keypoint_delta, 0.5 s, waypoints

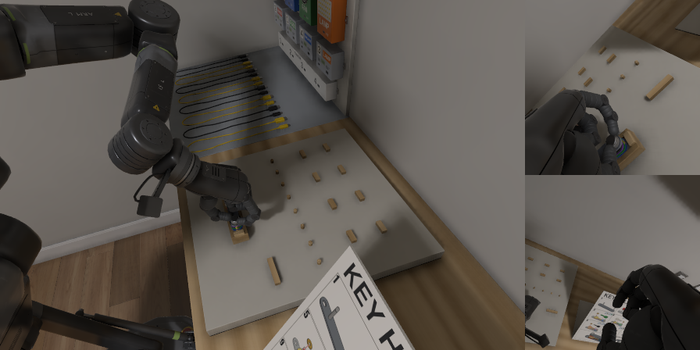R -176 -30 249, 0 100 0, 100 0 1, 11, tips 18 29 106, 17 65 108, 6 44 74, -10 40 66, -21 39 60. L -105 466 354, 0 100 0, -99 0 -10, 1, tips 12 -35 106, 25 -57 108, 7 -45 70, -9 -41 63, -22 -40 57. Base. Camera 533, -8 70 71, 99 12 0

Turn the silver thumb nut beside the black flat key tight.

R500500500497500500506500500t500499500i500500500m500500501r500501500l501500500 L500501501496501499505501500t497502500i503496500m500500499r500500500l500500499 B500499500
